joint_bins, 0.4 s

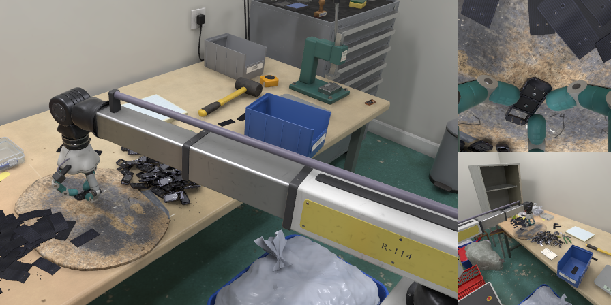R joints -12 196 205 0 -90 11, 874 169 57, 0 -1 -100, 100 0 0, 26, tips 0 -24 132, 16 12 130, -16 12 130. Torso joints 573. Camera 13 641 781, 55 -65 -53, -74 -67 6

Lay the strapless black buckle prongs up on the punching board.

128 128 128 128 128 128 20 128 128 128 128 128 128 128 128 128 97
